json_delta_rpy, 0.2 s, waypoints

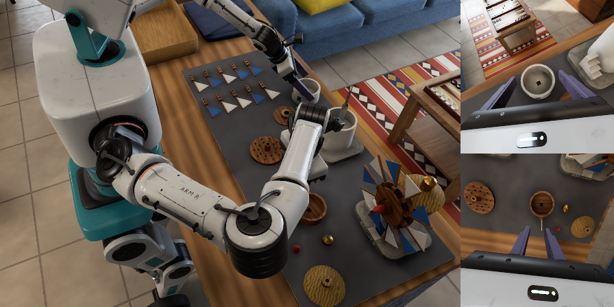R 410 -301 980, 0 0 -100, 0 -100 0, 38. L 698 107 888, 60 -22 -77, -34 -94 0, 114. Base. Camera 78 -693 1770, 23 56 -79, 92 -38 -1

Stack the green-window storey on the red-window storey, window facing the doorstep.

{"right": {"position": {"x": 0.2, "y": -0.2, "z": 0.0}}, "left": {"position": {"x": 3.9, "y": -1.9, "z": -17.0}, "rotation": {"roll": 0.0, "pitch": -0.6, "yaw": 0.4}}, "base": {"forward": 0.1, "left": 0.0, "turn_left": 0.0}}
